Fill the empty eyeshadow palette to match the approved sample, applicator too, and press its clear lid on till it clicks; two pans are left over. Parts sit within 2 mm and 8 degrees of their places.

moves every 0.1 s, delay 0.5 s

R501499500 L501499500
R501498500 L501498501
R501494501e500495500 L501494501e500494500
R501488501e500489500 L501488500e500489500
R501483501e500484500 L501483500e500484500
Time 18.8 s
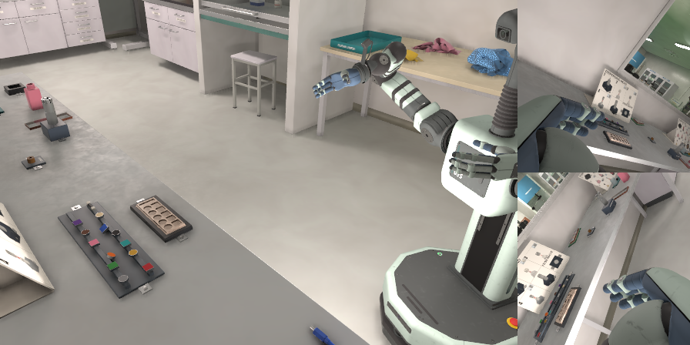C532 R552605544451505413420537547080t513490603i518589604m503590605r489590602e617622624 L606605437433505574574501567081t513510603i518411604m503411605r489410602e709642396

R501479500e500480499 L501479501e499480500
R501476500e500478499 L501476501e498477500
R501476501e500478499 L501477501e499478500
R501478501e500480500 L501479500e500479500
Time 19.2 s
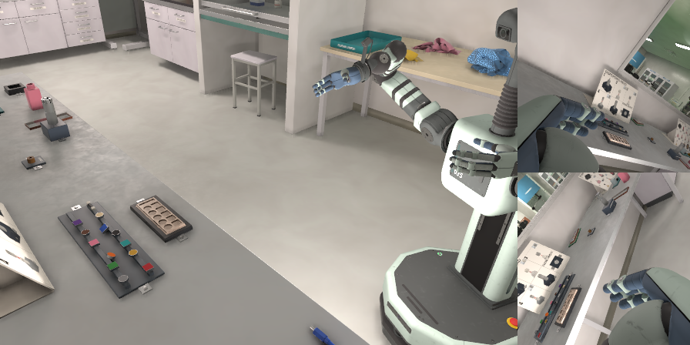C532 R552603544451505413420537547080t513490603i518589604m503590605r489590602e617620624 L606602437433505574574501567081t513510603i518411604m503411605r489410602e709640396

R501479500e499480500 L501479500e500480500
R501479500e499479500 L501479500e500479500
R501479500e500478500 L501478500e500478500
R501479501e500479500 L501477501e500478500
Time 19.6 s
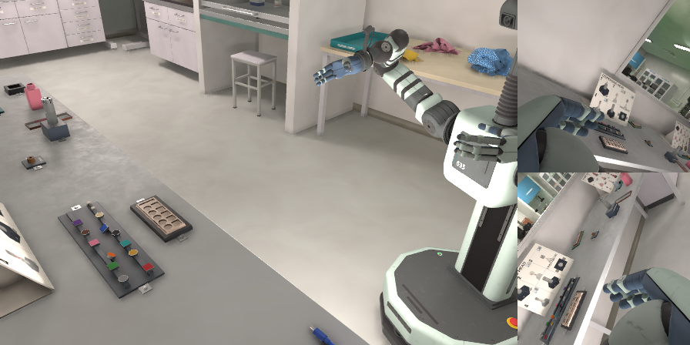C532 R552593544451505413420537547080t513490603i518589604m503590605r489590602e617611624 L606592437433505574574501567081t513510603i518411604m503411605r489410602e708631396

R501479501e500480500 L501479501e500479500
R501478501e500480500 L501479501e499480500
R501479500e500480500 L501480500e499481500
R501481500e499481500 L501481500e500481500
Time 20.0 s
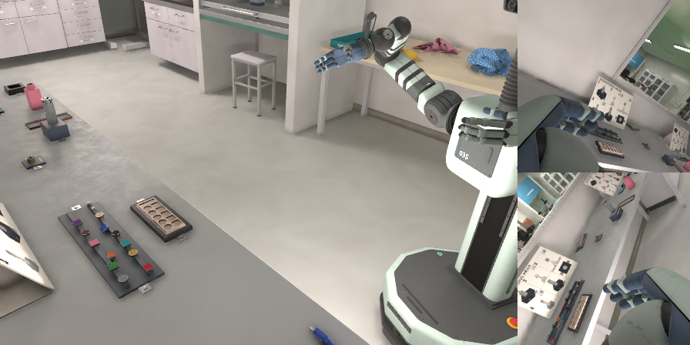C532 R552584544451505413420537547080t513490603i518589604m503590605r489590602e617602624 L606583437433505574574501567081t513510603i518411604m503411605r489410602e708622396

R501481500e499480500 L501480500e500480500
R501478501e500478500 L501478501e500478500
R501476501e500478500 L501477501e500477500
R501478501e500479500 L501478501e500479500
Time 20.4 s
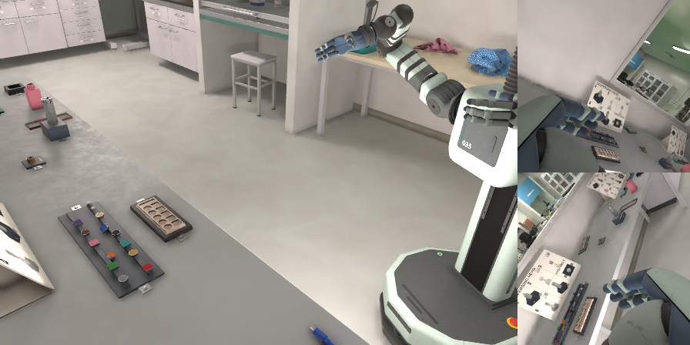C532 R552575544451505413420537547080t513490603i518589604m503590605r489590602e617593624 L606574437433505574574501567081t513510603i518411604m503411605r489410602e708613396

R501480500e500480500 L501480501e500480500
R501480500e500481500 L501480500e500481500
R501481500e500482500 L501481500e500482500
R502482501e500483500 L501482501e500483500
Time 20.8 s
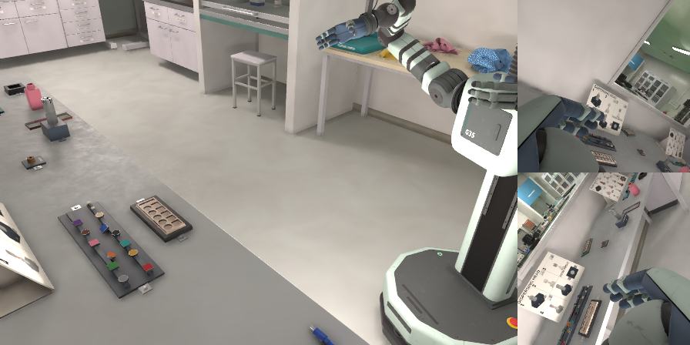C532 R552566544451505413420537547080t513490603i518589604m503590605r489590602e617584624 L606565437433505574574501567081t513510603i518411604m503411605r489410602e708604396

R502485501e499484501 L501485501e501485500
R501490501e499487502 L501490501e502488500
hold
hold
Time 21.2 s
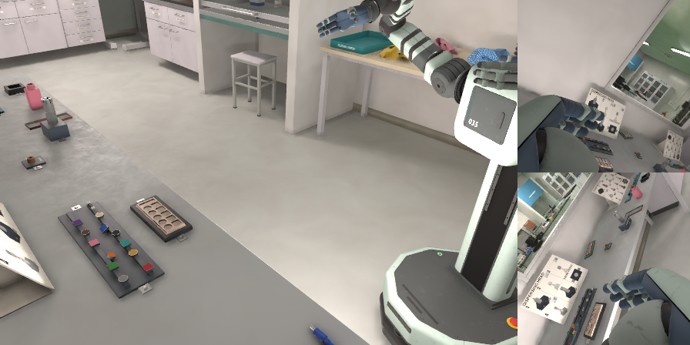C532 R551558544451505413420537547080t513490603i518589604m503590605r489590602e617575624 L606557437433505574574501567081t513510603i518411604m503411605r489410602e708596396

L501499500
R501498500
hold
hold
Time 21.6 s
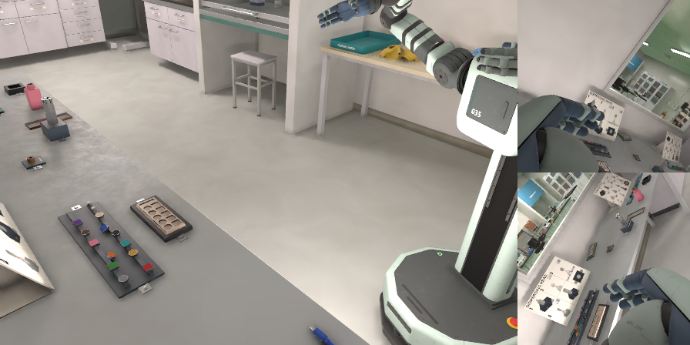C532 R552554544451505413420537547080t513490603i518589604m503590605r489590602e617570625 L606553437433505574574501567081t513510603i518411604m503411605r489410602e709591396

B503498502
B508494505
B515489508
B521485511
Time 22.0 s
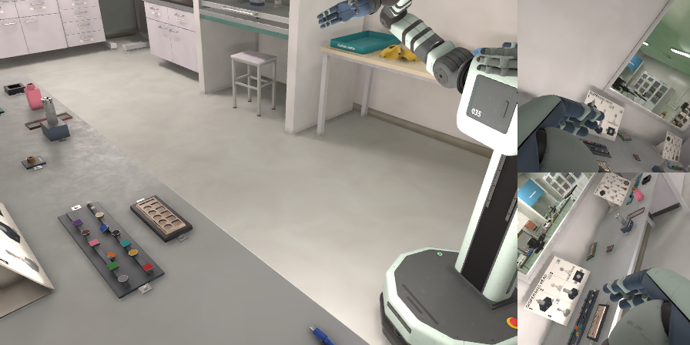C532 R552554544451505413420537547080t513490603i518589604m503590605r489590602e617570624 L606553437433505574574501567081t513510603i518411604m503411605r489410602e709591396

B527481514
B532478517
B537474520
B541471523
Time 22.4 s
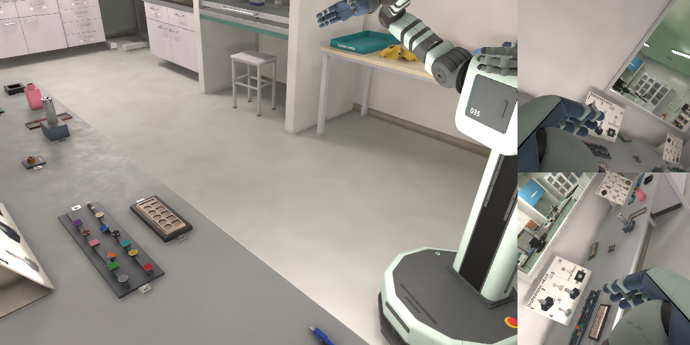C532 R548553543452505412419537546080t513490603i518589604m503590605r489590602e611570625 L605553436432504573574501568081t513510603i518411604m503411605r489410602e707591397

B546468525
B550466527
B553464528
B556462530
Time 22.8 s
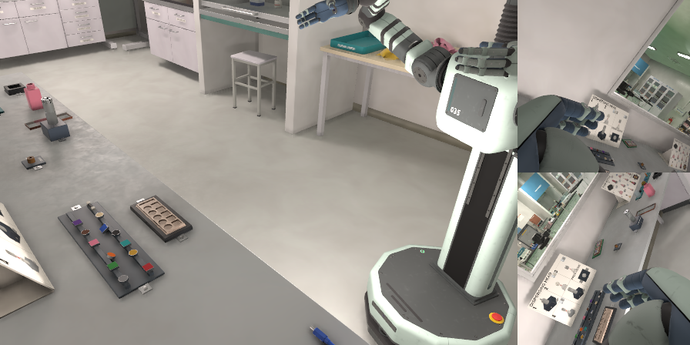C532 R531554540456505410417537542080t513490603i518589604m503590605r489590602e591570625 L593553437429504570570501571081t513510603i518411604m503411605r489410602e697591402

B558460531
B560459532
B560459532
B560459533
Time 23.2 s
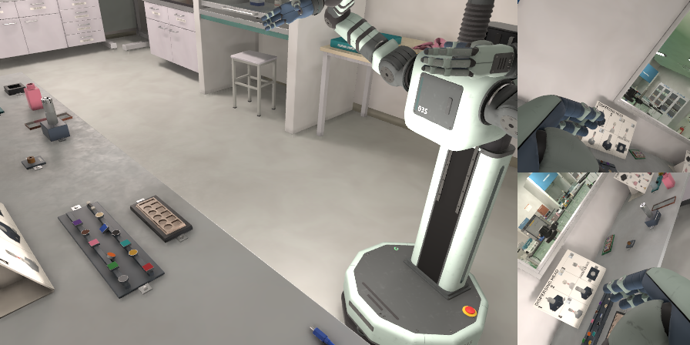C532 R505554534464505407414537535080t513490603i518589604m503590605r489590602e558570623 L575553436423505564564501577081t513510603i518411604m503411605r489410602e682591409

B560460533
B559460532
B557461530
B554462529
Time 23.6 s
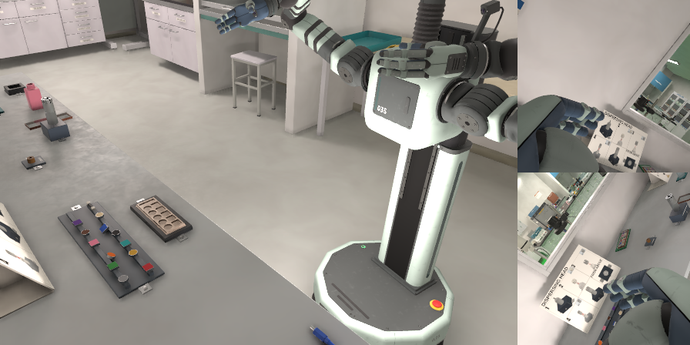C532 R475554524473505404411537527080t513490603i518589604m503590605r489590602e519570617 L553553433418505557557501582081t513510603i518411604m503411605r489410602e663591417

B551465528
B548467526
B544470524
B540473521
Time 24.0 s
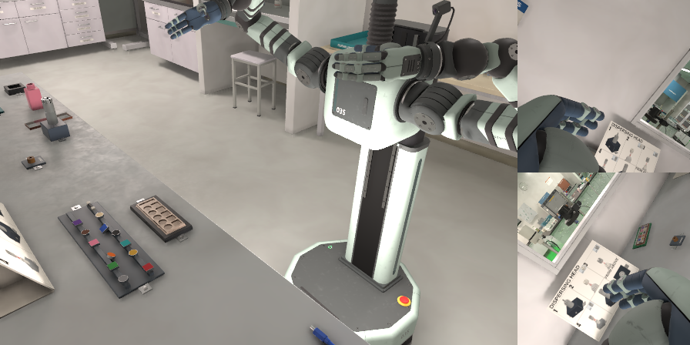C532 R446554511482505402409537518080t513490603i518589604m503590605r489590602e481570608 L533553427413505549549501587081t513510603i518411604m503411605r489410602e643591422

B534476518
B528480516
B523484513
B518488509
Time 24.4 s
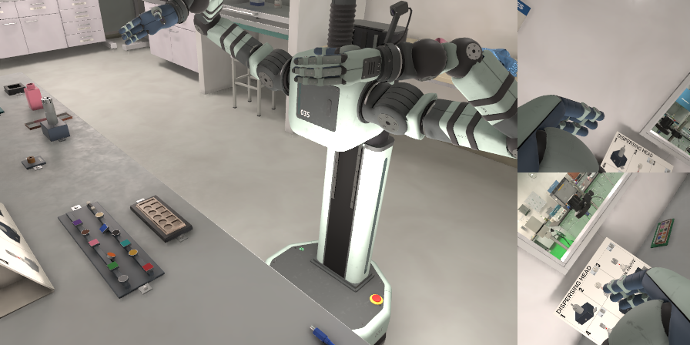C532 R423554498490505401408537511080t513490603i518589604m503590605r489590602e451570598 L516553421409505541542501591081t513510603i518411604m503411605r489410602e627591425

B511492506
B505496503
hold
hold
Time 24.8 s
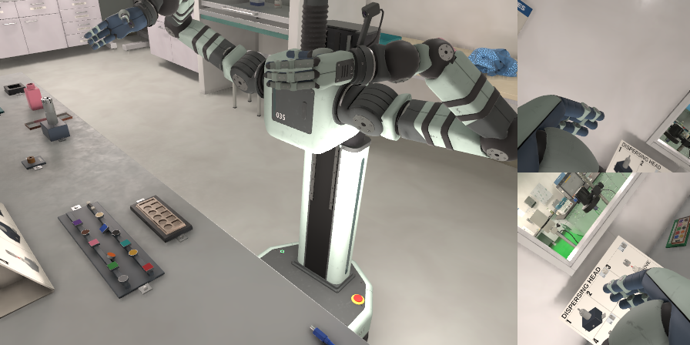C532 R409554489495505400408537507080t513490603i518589604m503590605r489590602e432570590 L506553417407505537537501593081t513510603i518411604m503411605r489410602e617591426

hold
hold
hold
hold
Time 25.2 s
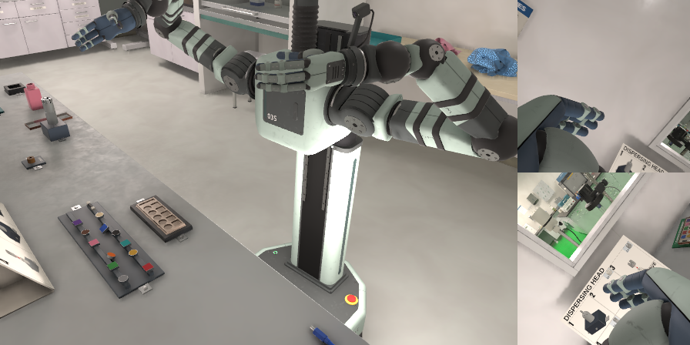C532 R406554487496505400407537506080t513490603i518589604m503590605r489590602e428570588 L504553416407505536536501593081t513510603i518411604m503411605r489410602e614591426

hold
hold
Rm500497500
Ri498500500m500480498r500487501
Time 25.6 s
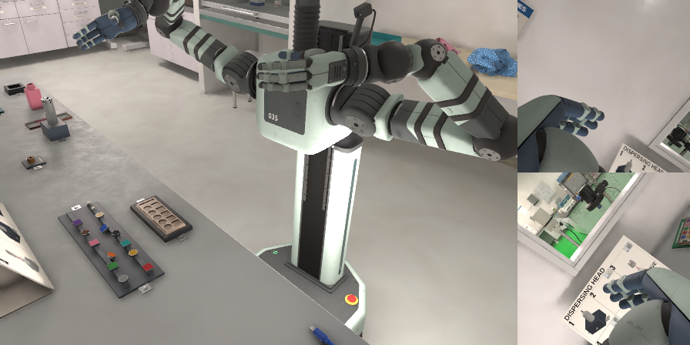C532 R406554487496505400407537506080t513490603i518589604m503590605r489590602e428570588 L504553416407505536536501593081t513510603i518411604m503411605r489410602e614591426

Ri496500500m501457483r500463494
Ri496500500m502453463r502448471
Ri497500500m501471463r502459456
Rm501489477r502483464
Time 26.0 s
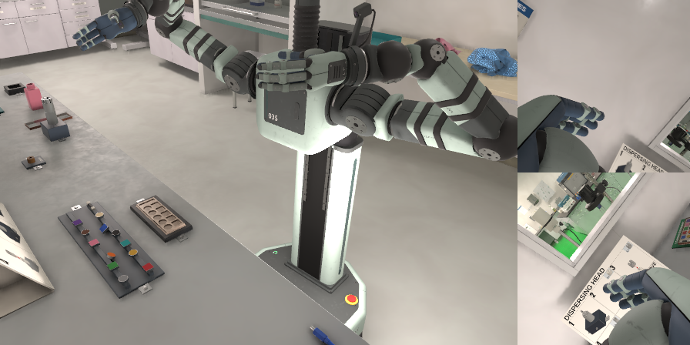C532 R407554487496505400407537506080t513490603i518589604m503589605r489590602e428570588 L504553416407505536536501593081t513510603i518411604m503411605r489410602e614591426

Rr501496483
Rm500499496r500499494
Rt500501500i500499500r500500496
R500505501504496501500t500504501i500496501
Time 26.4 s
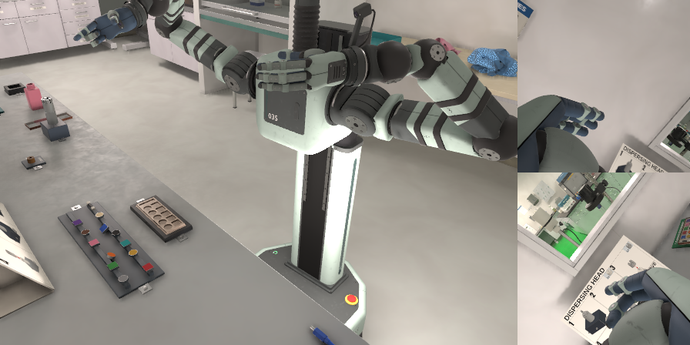C532 R407554487496505400407537506061t513490603i514589604m505539573r491537576e428570588 L504553416407505536536501593081t513510603i518411604m503411605r489410602e614591426

R500511500509491503500t500507501i500493501m500500499
R499516500512488504500t500508498i500492497
R499517500513487504500t500507497i500493496
R499517500513487504500t500506494i500495494
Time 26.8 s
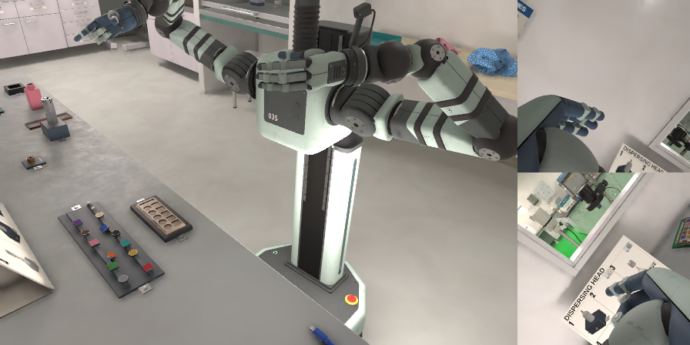C532 R407554487496505400407537506060t513490603i513588604m505537564r492533557e428570588 L504553416407505536536501593081t513510603i518411604m503411605r489410602e614591426

R499517500513487505500t500505497i500498499
R500518500513487505500t500513500i500488499m500500498r500500498
R500518499513487504500t500501498i500499499m501500500r500500499
R500517499514487504500t500509498i500491498m500500499r500500499
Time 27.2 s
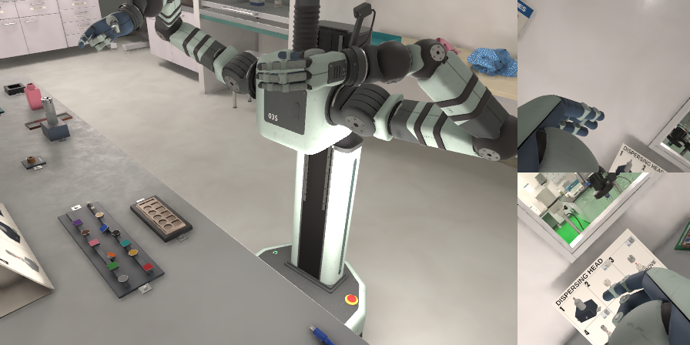C532 R406560486511521403405532497046t513499603i513578602m505537563r491534556e427574589 L504553416407505536536501593081t513510603i518411604m503411605r489410602e614591426

R500517499514487504500t501514497i501487498m500500497r500500498
R500517499513487504500t500495499i500505499m500500501r500500501
R500517498513487505500
R500518498513487505500t499488499m500500502
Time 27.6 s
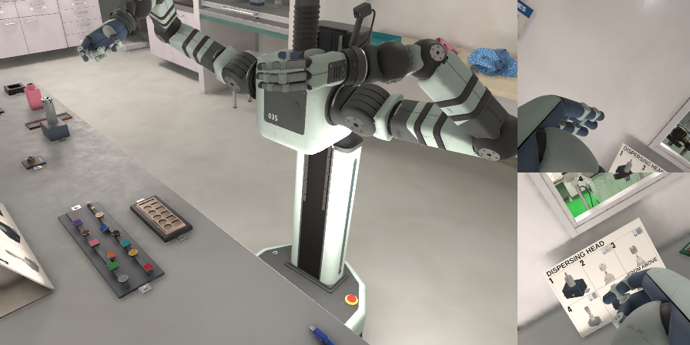C532 R406569486526540412405528484032t513508600i513570600m505537562r491534555e427574588 L504553416407505536536501593081t513510603i518411604m503411605r489410602e614591426

R500518498513487504500
R500518498514487504500
R501517498513486504500
R501518498513487504500e502484483
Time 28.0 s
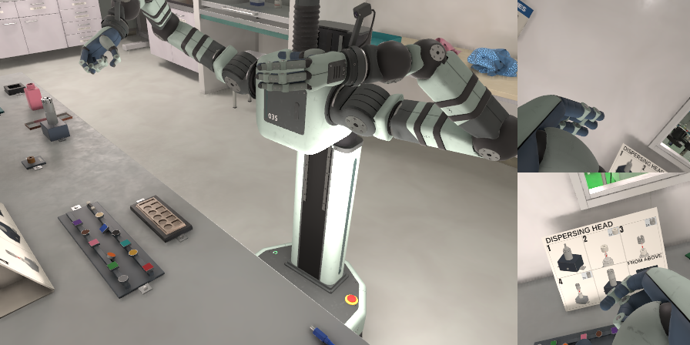C532 R406577486539559429408526471033t513508598i513571599m505537562r491534555e426571584 L504553416407505536536501593081t513510603i518411604m503411605r489410602e614591426

R501518498513487504500e504482482
R501517498513487505500e505481480
R501518498513487505500e504483478
R501518498513487504500e505484476
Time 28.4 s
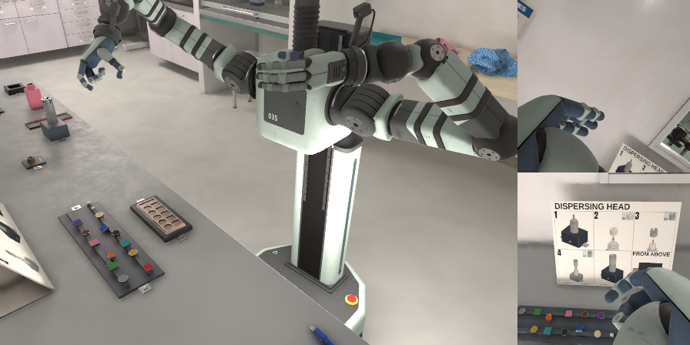C532 R406586485546573451413527458040t512503597i513575598m505537562r491534556e425566578 L504553416407505536536501593081t513510603i518411604m503411605r489410602e614591426

R501518498513488504500e506484476
R501512499509492503500e505489483
hold
R500500502
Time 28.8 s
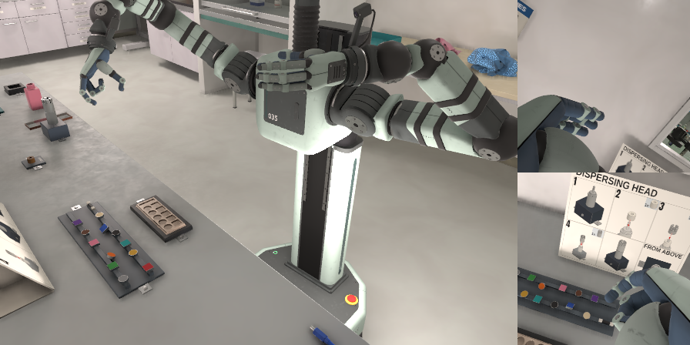C532 R407594485548584475420530448040t512503597i513575598m505537562r491534556e427558570 L504553416407505536536501593081t513510603i518411604m503411605r489410602e614591426

hold
hold
hold
R497509499500499503500t500503497i499497497
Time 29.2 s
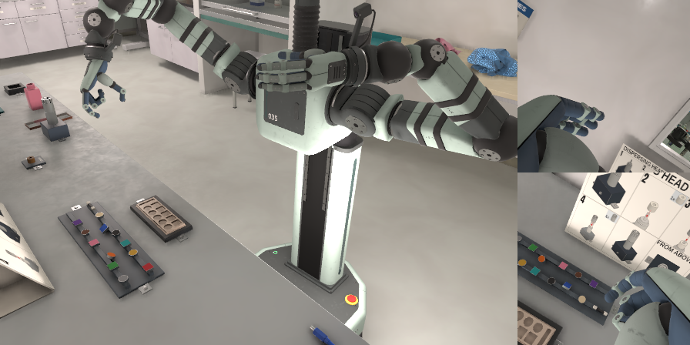C532 R407600484547588493426535443040t512503597i513575598m505537562r491534556e429554563 L504553416407505536536501593081t513510603i518411604m503411605r489410602e614591426

R493519498500499506500t501506494i500494493
R488529496500499509500t501509494i501491494
R485535495500499511500t501510496i501491496
R482542494501498513500t501510498i501490499
R481545493501498514500t501510499i501490500
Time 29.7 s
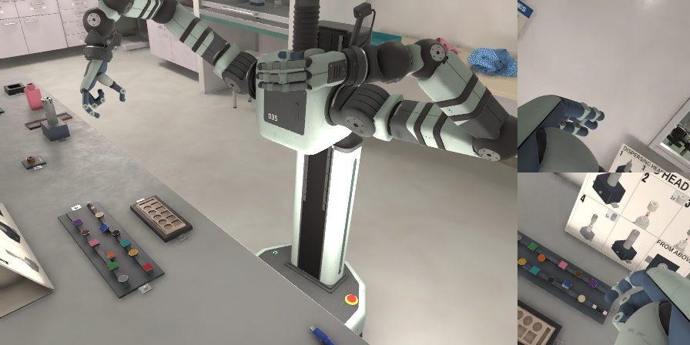C532 R406600484546588492425534443040t512503597i513575598m505537562r491534556e429554563 L504553416407505536536501593081t513510603i518411604m503411605r489410602e614591426

R481546493500498514500t501509500i501495500
R481546493500499514500i500495500
R481546494500499514500t500504500i500496500
R482547493500498514500t499495499i500496499
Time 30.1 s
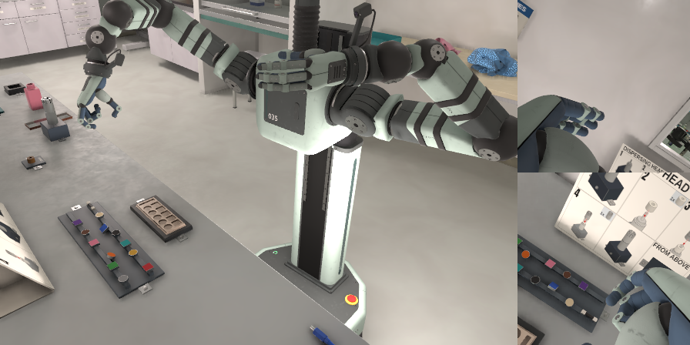C532 R400613482534594494423524441024t513514591i514565592m505537562r491534556e425559563 L504553416407505536536501593081t513510603i518411604m503411605r489410602e614591426

R483547493500498513500t500504497i502489495m500500498r500500498e489522484
R484547494500499511500t500499500i500499500m500500501r500499500e489524483
R488542497500500507500t501502500m500500501e491522485
R493536498t500501500i500500501m500500501r500500501
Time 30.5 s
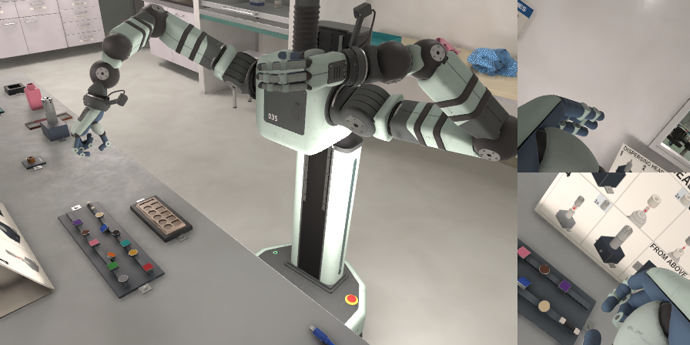C532 R391634479514599496421508440010t515524591i514557592m505537562r491534556e421566558 L504553416407505536536501593081t513510603i518411604m503411605r489410602e614591426

R497527500t500501501i499502501
R499518501i500502501
R500508501
Ri500501500
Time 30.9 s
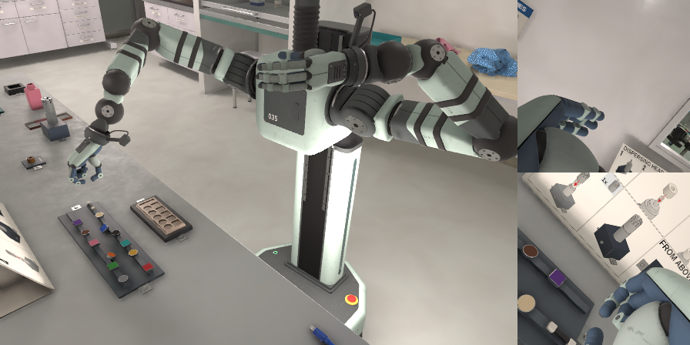C532 R383654476497600497421495438006t514524590i515551590m505536562r491534555e417575552 L504553416407505536536501593081t513510603i518411604m503411605r489410602e614591426

hold
hold
hold
hold
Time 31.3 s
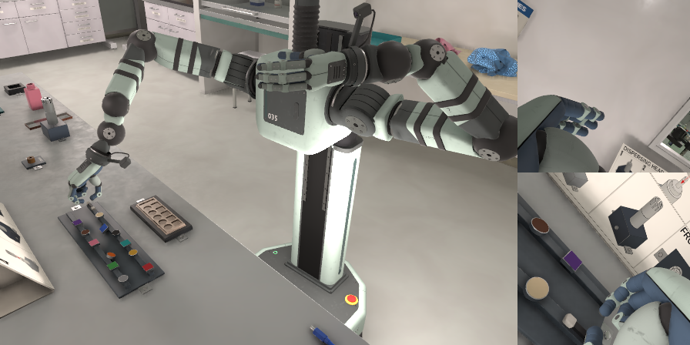C532 R381665475495600497421494438007t514525591i515553592m505536562r491534556e415579549 L504553416407505536536501593081t513510603i518411604m503411605r489410602e614591426

R501499502
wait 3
R501503501500499499500
R501507502
R501508502500499500500
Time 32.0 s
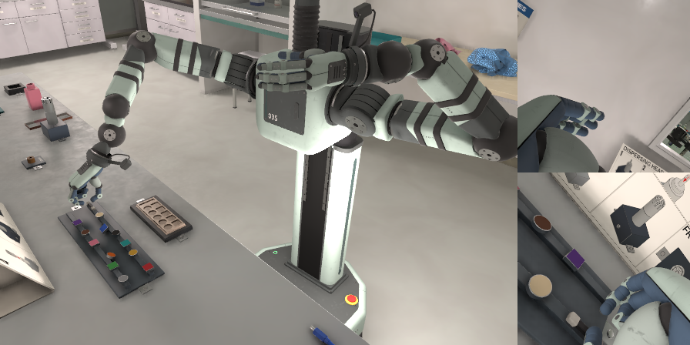C532 R382665476495600497421494438007t514525591i515554592m505537562r491534556e416579550 L504553416407505536536501593081t513510603i518411604m503411605r489410602e614591426

R501506502
R501503501
hold
hold
R501499501
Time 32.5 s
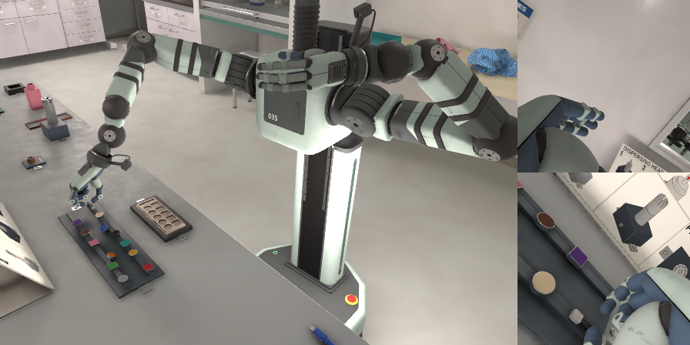C532 R382667476496600497422495438007t514525591i515554592m505537562r491534556e415580550 L504553416407505536536501593081t513510603i518411604m503411605r489410602e614591426

Rt500502499i500498500
Rt500505499i500495500
hold
Rt500503500i501495500
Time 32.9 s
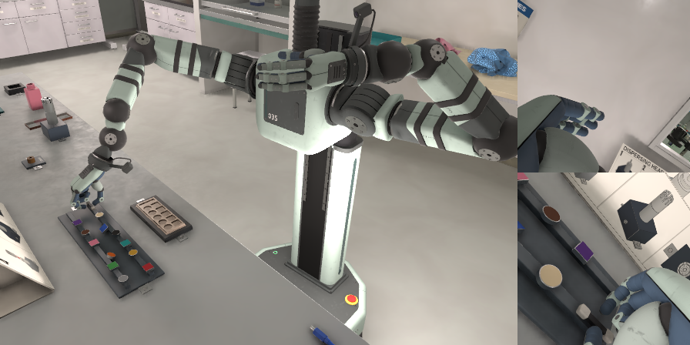C532 R382668476496600497422495437007t514525591i515554592m505537562r491534556e415581549 L504553416407505536536501593081t513510603i518411604m503411605r489410602e614591426

Ri501495500
Rt500502500i501495500
Rt500503500i500495500
Rt500499500i500499500
Rt500501499i500498498m500500499r500500499
Rt501503498i501497497m500500497r500500497
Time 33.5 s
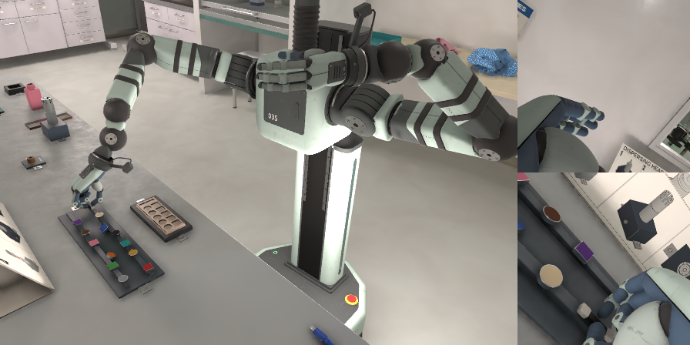C532 R382668476496600497422495437000t514529590i515548592m505536562r491534556e415581550 L504553416407505536536501593081t513510603i518411604m503411605r489410602e614591426

hold
Rt501504498i501496498m500500497
Rm500500497r500500498
Rr500500498
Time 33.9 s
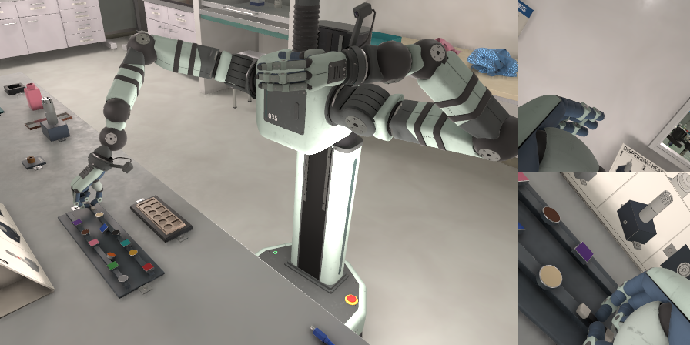C532 R382668476496600497422495437000t514530591i516545592m505536562r491534555e415580550 L504553416407505536536501593081t513510603i518411604m503411605r489410602e614591426

Rm500500497r500500498
R500498501
R501493501500499500500m500500498r500501498
R502487501500497500500
R505485501500491500500
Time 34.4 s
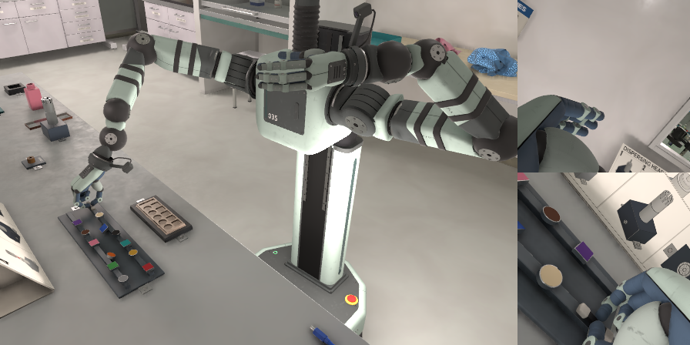C532 R382668476496600497422495437000t515530590i516545591m505537557r491534552e415581550 L504553416407505536536501593081t513510603i518411604m503411605r489410602e614591426

R510487502500485500500
R514490502499482499500m500501499r500501499
R515494502499482499500
R516497502500482500500
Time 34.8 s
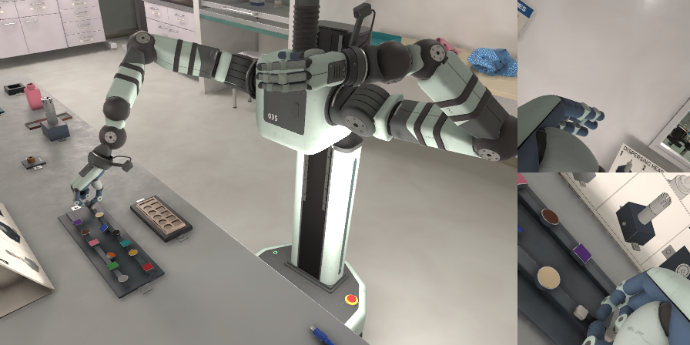C532 R382665476496600497424495436000t515530590i516545592m505537555r491535549e415579551 L504553416407505536536501593081t513510603i518411604m503411605r489410602e614591426

R517498502500481500500
R517500502500481500500e500505511
R517499502499482500500
R517499502499482499500
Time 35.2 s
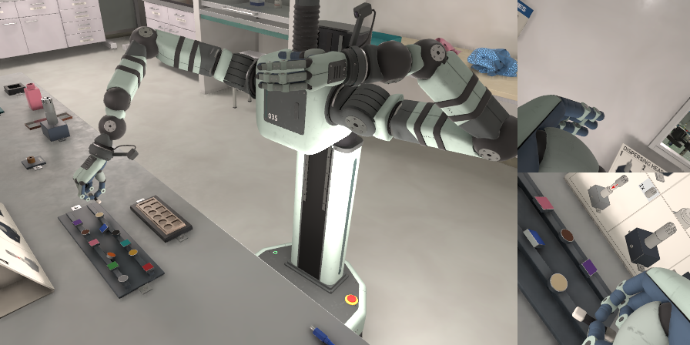C532 R387661477497600496441495419000t515530590i516545591m505537554r491536548e416578558 L504553416407505536536501593081t513510603i518411604m503411605r489410602e614591426

R517499502500482499500
R517500502500482500500
R517500502500482500500
R517499502500482500500
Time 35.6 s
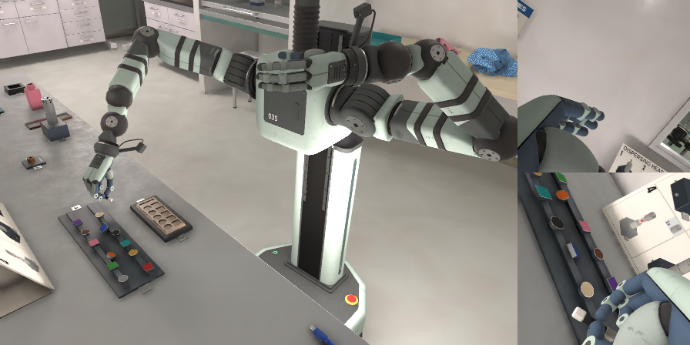C532 R394661477498600495465495406000t515530590i516545592m505538554r491536548e416579563 L504553416407505536536501593081t513510603i518411604m503411605r489410602e614591426

R517499502500482500500
R517499502500482499500
R517499502500482499500
R516499502499482500500
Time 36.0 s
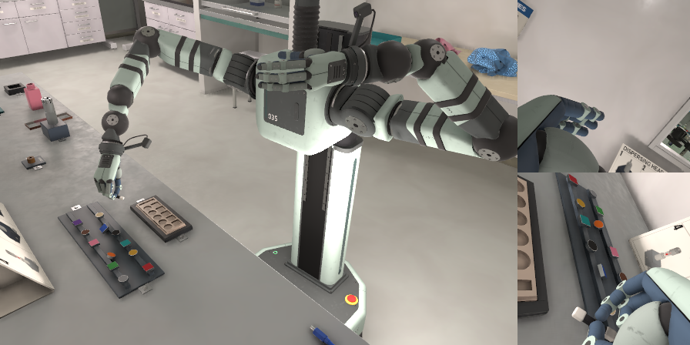C532 R402661478500600495492495400000t515530590i516545592m505538554r491536548e416579564 L504553416407505536536501593081t513510603i518411604m503411605r489410602e614591426

R517500502499482500500
R517500502500482500500
R517500502500482500500
R516502502500482499500
